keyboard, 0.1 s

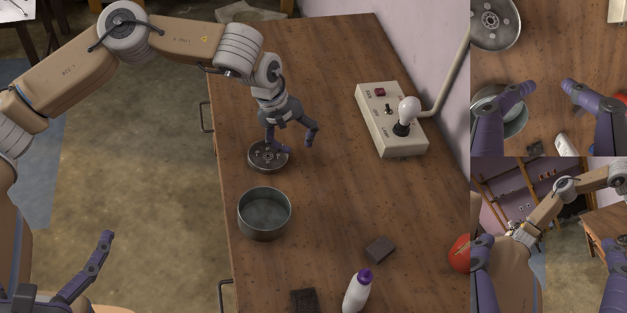R -227 477 289, -11 7 99, 92 38 8, 126, tips 0 -74 146, 0 74 147. L 131 769 686, 39 92 3, 92 -39 3, 30, tips 0 24 146, 0 -23 146. Camera 910, 0 76 65, 100 0 0

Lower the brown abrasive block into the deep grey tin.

L> d6 r6 s9 i2 e3 l1
